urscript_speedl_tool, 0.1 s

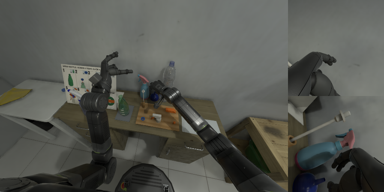R 79 500 527, 6 80 60, -69 -40 61, 32, tips 15 24 124, 24 71 125, 6 70 125, -10 40 66, -21 39 59. L -102 226 425, 72 5 69, 63 37 -68, 96, tips 15 12 123, 23 -106 124, 6 -106 125, -10 -40 66, -21 -40 60. Base. Head 7 44. Camera 611, -1 73 68, 100 1 0

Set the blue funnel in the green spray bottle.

speedl(in_tool([-0.018, 0.016, 0.055, 0.00, 0.00, 0.00]), a=5) # right
rq_move(170) # right
set_thumb([0.000, 0.000, 0.000]) # right
set_index([0.000, 0.000, 0.000]) # right
set_middle([0.000, 0.000, 0.000]) # right
set_ring([0.000, 0.000, 0.000]) # right
set_little([0.000, 0.000, 0.000]) # right
speedl(in_tool([0.000, 0.000, 0.000, 0.00, 0.00, 0.00]), a=5) # left
rq_move(0) # left
set_thumb([0.000, 0.000, 0.000]) # left
set_index([0.000, 0.000, 0.000]) # left
set_middle([0.000, 0.000, 0.000]) # left
set_ring([0.000, 0.000, 0.000]) # left
set_little([0.000, 0.000, 0.000]) # left
set_base([0.000, 0.000, 0.00])
set_head([0.00, 0.00])
